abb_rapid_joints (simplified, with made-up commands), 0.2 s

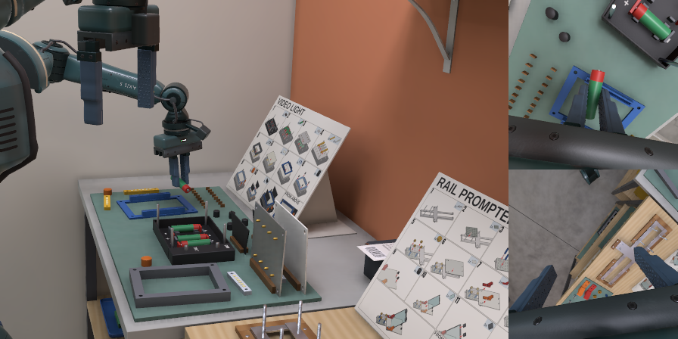R joints 143 59 -103 109 -53 112 -100, 333 -269 444, 0 0 -100, 43 90 0, 110. L joints 46 88 -60 92 -93 72 -49, 384 544 100, 8 2 -100, -80 -60 -7, 17. Torso joints 436. Base. Camera 431 -1147 620, 8 96 -28, 100 -7 4
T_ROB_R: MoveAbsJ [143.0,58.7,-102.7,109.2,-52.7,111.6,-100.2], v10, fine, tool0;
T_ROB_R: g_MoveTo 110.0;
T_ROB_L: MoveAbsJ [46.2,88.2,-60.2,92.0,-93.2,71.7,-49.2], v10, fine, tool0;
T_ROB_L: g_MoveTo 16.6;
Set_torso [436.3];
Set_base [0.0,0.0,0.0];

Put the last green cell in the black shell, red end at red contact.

T_ROB_L: MoveAbsJ [46.1,86.6,-59.8,96.2,-93.8,75.5,-60.9], v200, fine, tool0;
T_ROB_L: g_MoveTo 0.0;
Set_base [0.0,-0.1,0.0];
